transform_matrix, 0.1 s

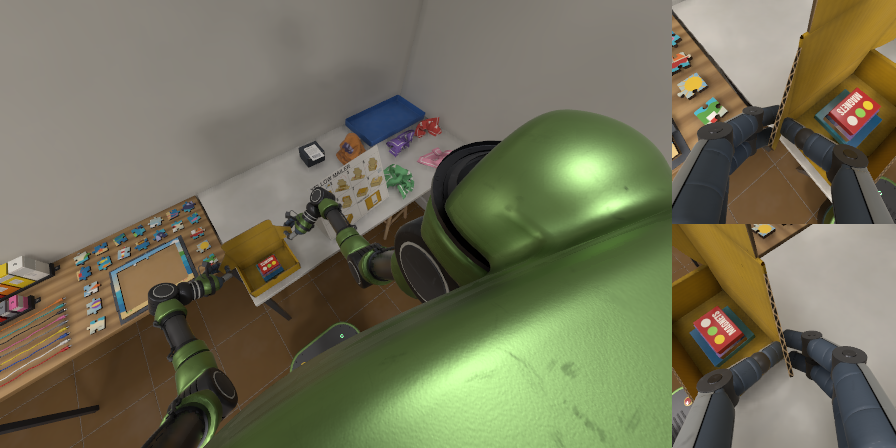R 590 -147 157, 50 51 -70, 76 -64 7, 0, tips 0 -7 144, 12 6 146, -12 9 146. L 587 131 157, 56 -47 -68, -70 -71 -8, 0, tips 0 4 143, 12 -8 146, -12 -13 145. Base. Camera 89 -40 1017, 40 -30 -86, -59 -80 0
right matrix: 0.416 0.762 0.495 0.590 0.569 -0.643 0.512 -0.147 0.709 0.069 -0.702 0.157; gripper: 0.000; thumb: 0.000 -0.007 0.144; index: 0.012 0.006 0.146; middle: -0.012 0.009 0.146
left matrix: 0.453 -0.695 0.558 0.587 -0.519 -0.715 -0.469 0.131 0.725 -0.078 -0.684 0.157; gripper: 0.000; thumb: 0.000 0.004 0.143; index: 0.012 -0.008 0.146; middle: -0.012 -0.013 0.145
base: 0.000 0.000 0.000

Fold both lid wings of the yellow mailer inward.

right matrix: 0.480 0.671 0.565 0.585 0.501 -0.738 0.452 -0.144 0.721 0.066 -0.690 0.157; thumb: 0.000 0.013 0.132; index: 0.012 -0.009 0.137; middle: -0.012 -0.008 0.138
left matrix: 0.507 -0.610 0.609 0.584 -0.456 -0.790 -0.411 0.128 0.731 -0.069 -0.679 0.157; thumb: 0.000 -0.009 0.136; index: 0.012 0.016 0.132; middle: -0.012 -0.006 0.142
